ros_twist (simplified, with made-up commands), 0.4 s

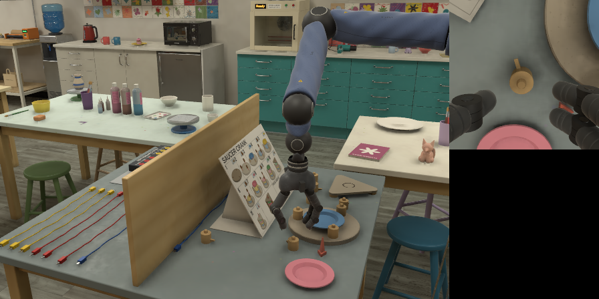R 604 111 97, 0 0 -100, -83 -56 0, 56, tips 0 -40 176, 15 38 178, -15 38 178. Base. Camera 303 1344 786, 38 -86 -34, -92 -39 -2

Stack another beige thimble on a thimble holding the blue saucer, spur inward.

twist: {linear: {x: 0.013, y: 0.001, z: -0.069}, angular: {x: 0.00, y: 0.00, z: -0.03}}
gripper: {position: 0.046}
thumb: {thumb_x: 0.000, thumb_y: 0.010, thumb_z: 0.000}
index: {index_x: 0.000, index_y: -0.014, index_z: 0.000}
middle: {middle_x: 0.000, middle_y: -0.013, middle_z: 0.000}
cmd_vel: {linear: {x: 0.000, y: 0.000}, angular: {z: 0.000}}
